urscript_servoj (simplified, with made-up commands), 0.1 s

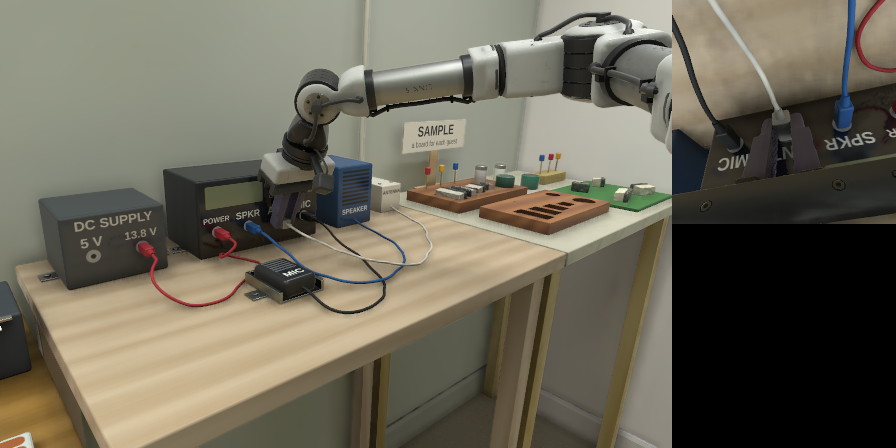R joints 57 100 -98 98 -100 62 -131, 854 -83 49, 42 -2 -91, 5 100 0, 15. Torso joints 616. Camera 237 387 277, 69 -66 -29, -69 -72 3
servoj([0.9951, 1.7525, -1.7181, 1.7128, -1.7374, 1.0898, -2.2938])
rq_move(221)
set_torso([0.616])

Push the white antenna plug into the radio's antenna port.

servoj([0.9971, 1.7537, -1.7180, 1.7158, -1.7360, 1.0925, -2.2924])
rq_move(188)
